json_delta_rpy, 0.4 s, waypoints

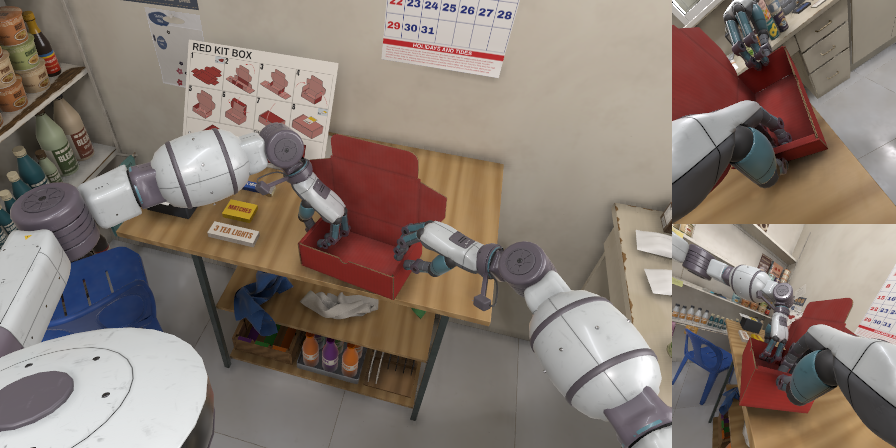R 756 -227 917, 13 50 -86, 50 72 49, 6, tips 26 57 149, 30 82 155, 6 86 156. L 828 -5 848, 0 12 -99, 1 99 12, 3, tips 15 -49 149, 36 -68 147, 6 -77 152. Base. Camera 75 -253 1720, 67 18 -72, 28 -96 2

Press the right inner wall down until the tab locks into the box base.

{"right": {"position": {"x": 36.9, "y": 6.2, "z": -19.4}, "rotation": {"roll": 4.2, "pitch": -0.6, "yaw": 4.8}, "grip": 0.00, "thumb": {"thumb_x": 12.9, "thumb_y": 44.9, "thumb_z": -33.4}, "index": {"index_x": -0.1, "index_y": -2.3, "index_z": -0.1}, "middle": {"middle_x": 1.3, "middle_y": -36.6, "middle_z": -19.1}}, "left": {"position": {"x": 1.0, "y": 12.8, "z": -5.0}, "rotation": {"roll": 0.2, "pitch": 0.3, "yaw": -0.7}, "grip": 0.00, "thumb": {"thumb_x": 15.9, "thumb_y": -40.5, "thumb_z": -22.7}, "index": {"index_x": -5.3, "index_y": 14.8, "index_z": -7.0}, "middle": {"middle_x": 0.2, "middle_y": 6.6, "middle_z": -3.0}}, "base": {"forward": -0.1, "left": -0.1, "turn_left": -0.1}}
